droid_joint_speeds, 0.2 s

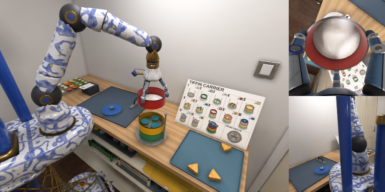R joints 12 24 -16 92 8 65 -48, 495 -194 276, 0 1 -100, 95 31 0, 142, tips 0 -82 146, 70 39 147, -70 39 147. Torso joints 580. Base. Camera 46 -694 648, 54 68 -50, 78 -62 0

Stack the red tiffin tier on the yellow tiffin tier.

[-0.13, 0.05, -0.23, -0.02, 0.08, 0.00, -0.09, 0.08, 0.000, 0.000, 0.000, 0.001, -0.007, -0.005, 0.000, 0.000, 0.000, -0.003, 0.000, 0.000, 0.00]
